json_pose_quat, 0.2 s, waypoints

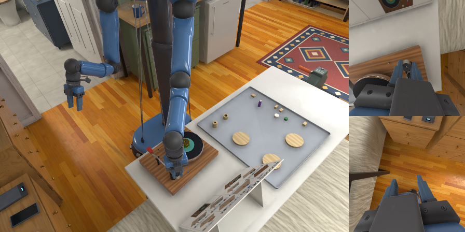R 523 -261 194, 38 -4 -92, -10 -100 0, 50. L 695 376 123, 5 3 -100, 58 -82 0, 23. Base. Camera 1210 617 1109, -62 -28 -73, -34 94 -6
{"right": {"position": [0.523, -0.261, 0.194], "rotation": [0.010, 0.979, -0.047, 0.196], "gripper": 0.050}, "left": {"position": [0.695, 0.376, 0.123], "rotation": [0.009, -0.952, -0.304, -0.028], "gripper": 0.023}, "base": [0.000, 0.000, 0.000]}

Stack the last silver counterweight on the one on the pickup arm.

{"right": {"position": [0.523, -0.260, 0.194], "rotation": [0.010, 0.979, -0.047, 0.197]}, "left": {"position": [0.695, 0.376, 0.122], "rotation": [0.009, -0.952, -0.303, -0.027], "gripper": 0.036}}
